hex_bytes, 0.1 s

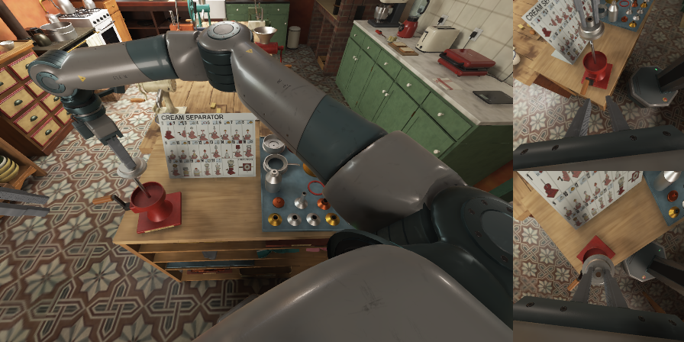R -388 437 395, 1 100 -1, 75 -1 -66, 26. L -580 468 261, 40 86 30, 60 0 -80, 36. Base. Head -32 50. Camera 1599, 0 77 63, 100 0 0

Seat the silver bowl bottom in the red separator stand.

7FE7ED8337F67F57F2FFF800800800800800800B87800800800800800
